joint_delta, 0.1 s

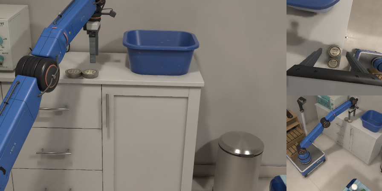R joints -70 47 23 0 110 70, 575 769 93, 0 0 -100, 0 -100 0, 104. Camera 774 -945 640, 2 92 -39, 100 0 3

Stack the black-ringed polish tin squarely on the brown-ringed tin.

R496467583500450504500
